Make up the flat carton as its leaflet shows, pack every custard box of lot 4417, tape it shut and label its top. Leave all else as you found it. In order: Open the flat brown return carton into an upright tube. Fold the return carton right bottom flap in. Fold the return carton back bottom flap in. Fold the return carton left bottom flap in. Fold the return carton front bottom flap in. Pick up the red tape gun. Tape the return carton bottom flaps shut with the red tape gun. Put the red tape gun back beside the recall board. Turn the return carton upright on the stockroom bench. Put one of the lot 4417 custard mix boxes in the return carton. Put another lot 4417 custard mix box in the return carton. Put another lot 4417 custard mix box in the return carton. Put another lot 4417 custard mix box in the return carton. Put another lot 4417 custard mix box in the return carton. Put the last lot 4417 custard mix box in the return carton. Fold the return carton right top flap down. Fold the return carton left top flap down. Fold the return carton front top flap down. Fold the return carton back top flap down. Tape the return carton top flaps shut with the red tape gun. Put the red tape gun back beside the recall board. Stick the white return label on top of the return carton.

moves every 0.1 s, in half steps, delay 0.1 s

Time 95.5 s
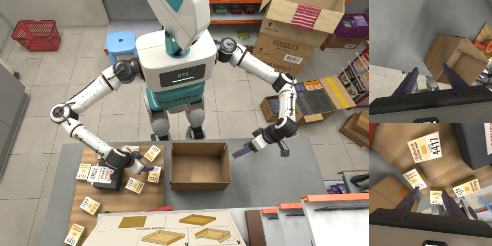C563 R453765334523596517426505568075e374699362 L565733335467594499418470450080e613695402

R502498536480492522500 L511484490483540469500
R509496534480492522500 L513484490483540469500
R515498537482490523500 L511484490485540469500e494470489
R521496537482490521500 L511482490485540469500e500458496
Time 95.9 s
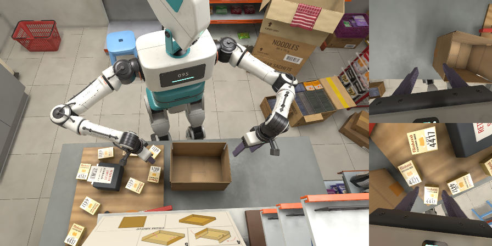C563 R454764341508600505422503563075e378698357 L567730333486599494404485478080e611689398

R522494536481492518500 L509482489484538471500e499462497
R514496523488496512500 L508490492490524483500e500484500
Le500498500
hold
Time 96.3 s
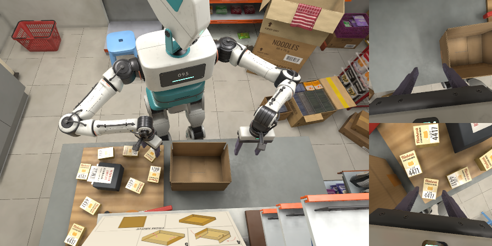C563 R458763347496600494419500559075e386700350 L569727331500599486400500501080e611685398

hold
hold
hold
hold
hold
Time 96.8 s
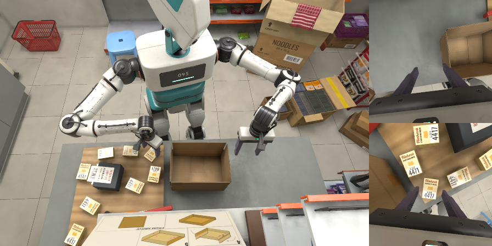C563 R458763347496600495419500559075e386700351 L569727331500599486400500500080e611685398

hold
R502534501500498500500
R502564501
R502564501
R502548501
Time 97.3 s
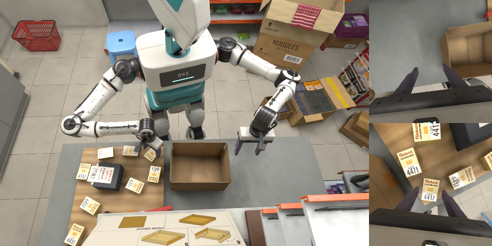C563 R458774347496600495419500558075e386705352 L569727331500599486400500500080e611685398

R499526502
hold
R500500500
hold
